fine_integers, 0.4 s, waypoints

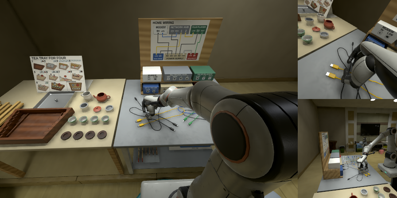R 540 160 46, -10 29 -95, 95 32 0, 10, tips 24 44 154, 25 89 157, 9 61 105, -14 57 94, -31 55 85. Base. Head -2 42. Camera 25 154 651, 74 -3 -67, -3 -100 0
54022,15951,4582,-16861,-23379,-2594,1043,2415,4368,15415,2466,8933,15659,931,6150,10476,-1426,5681,9393,-3055,5516,8458,0,0,0,-344,7320

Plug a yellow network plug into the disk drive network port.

52845,19394,1462,-14442,-24146,-607,987,2420,4374,15414,2522,8914,15651,926,6166,10504,-1432,5673,9396,-2953,5556,8411,5,3,1,-352,7319
